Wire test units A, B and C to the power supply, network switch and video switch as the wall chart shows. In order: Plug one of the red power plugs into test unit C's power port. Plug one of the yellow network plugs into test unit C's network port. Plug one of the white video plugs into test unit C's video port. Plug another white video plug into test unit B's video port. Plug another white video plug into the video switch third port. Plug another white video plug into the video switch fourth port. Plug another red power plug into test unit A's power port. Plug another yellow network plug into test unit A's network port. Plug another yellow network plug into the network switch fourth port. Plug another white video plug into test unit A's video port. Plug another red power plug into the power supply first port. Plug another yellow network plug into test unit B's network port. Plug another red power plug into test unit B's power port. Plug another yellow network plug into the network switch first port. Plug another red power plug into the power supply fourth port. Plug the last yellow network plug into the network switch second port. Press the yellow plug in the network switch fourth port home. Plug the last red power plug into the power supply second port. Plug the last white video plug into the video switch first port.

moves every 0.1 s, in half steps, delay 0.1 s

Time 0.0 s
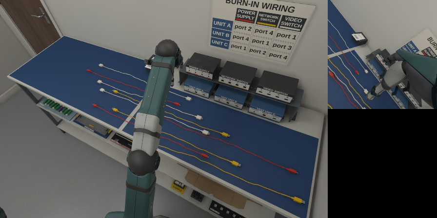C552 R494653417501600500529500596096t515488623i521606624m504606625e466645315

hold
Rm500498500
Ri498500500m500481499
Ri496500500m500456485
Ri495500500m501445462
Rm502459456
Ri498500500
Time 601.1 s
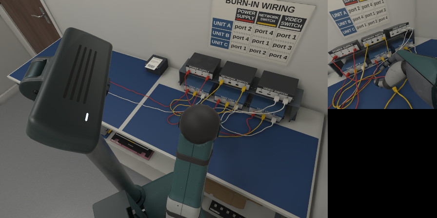C552 R527711394470552580593500536018t515524624i515570626m507544574e508602316

R503500499 B500500464
B500500455
B500500447
R501500498 B500500440
B500500434
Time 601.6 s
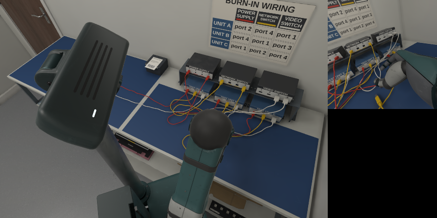C552 R548711384484552584598499519018t515524624i515570626m507544574e517602310

R503500499 B500500428
B500500424
B500500423
B500500422
B500500422
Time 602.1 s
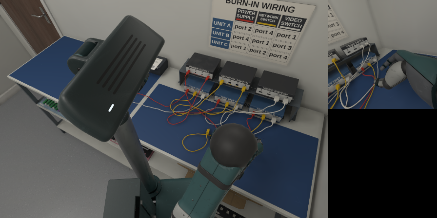C552 R577711360508552585600499491018t515524624i515570626m507544574e527602297

B500500423
B500500425
B500500430
B500500436
B500500442
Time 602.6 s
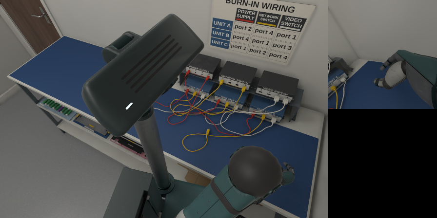C552 R599711329532552579593499463018t515524624i515570626m507544574e533602283

B500500450
B500500458
R499500502 B500500468
B500500478
B500500488
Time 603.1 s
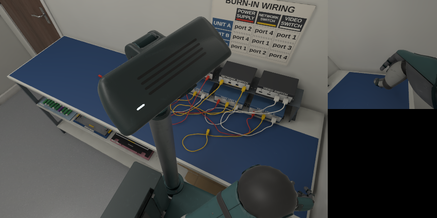C552 R607711309544552574586500449018t515524624i515570626m507544574e534602276

B499500496
B494500500
B486500500
R497498501 B477500499
B470500499
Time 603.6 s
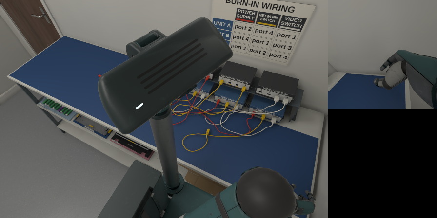C552 R604711309545552573585500447018t515524624i515570626m507544574e529602278

B463500499
B456500499
B450500498
B445500498
B441500498
